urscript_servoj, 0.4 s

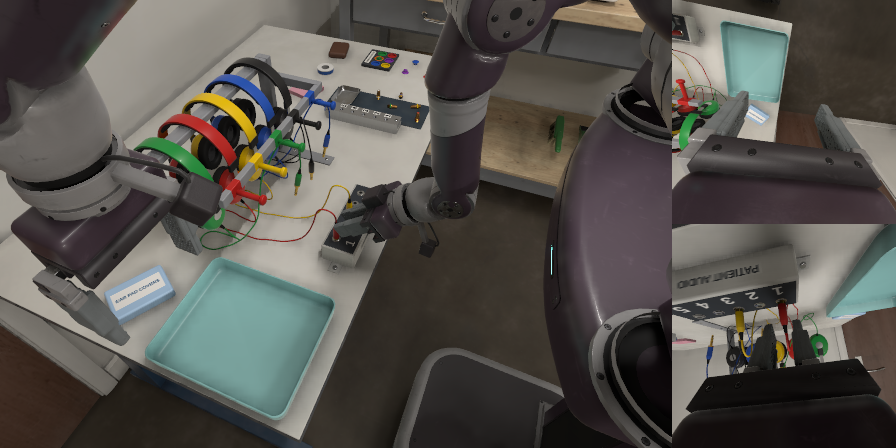R joints -30 44 56 90 25 -59 6, 444 -59 101, 76 3 -65, -3 100 0, 25. L joints 12 33 2 91 0 54 -12, 498 279 354, 0 0 -100, 0 100 0, 94. Torso joints 742. Base. Camera 254 391 673, 28 -59 -76, -91 -41 -1
servoj([-0.5230, 0.7630, 0.9849, 1.5743, 0.4310, -1.0325, 0.0997]) # right
rq_move(187) # right
servoj([0.2013, 0.5793, 0.0271, 1.5926, -0.0003, 0.9428, -0.2012]) # left
rq_move(0) # left
set_torso([0.742])
set_base([0.000, 0.000, 0.0000])

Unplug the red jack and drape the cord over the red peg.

servoj([-0.4855, 0.9050, 0.9436, 1.4283, 0.4024, -0.9919, 0.0739]) # right
servoj([0.2021, 0.5777, 0.0274, 1.5945, 0.0007, 0.9419, -0.2025]) # left
set_base([0.000, 0.000, 0.0006])
